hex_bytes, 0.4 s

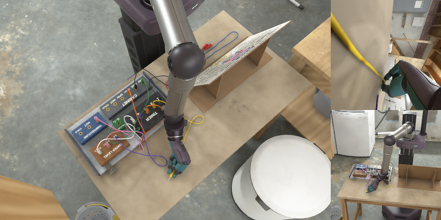R -30 1151 211, -49 57 -66, 77 -7 -63, 0, tips 13 37 124, 15 59 127, 7 44 66, -10 40 59, -21 40 54. Base. Camera 1149, -5 92 38, 100 5 0

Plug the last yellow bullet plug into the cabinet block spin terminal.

75182378A800800800FFF80E8577DE80D7B27D380080E7E58018067F47FD8077F0800800800
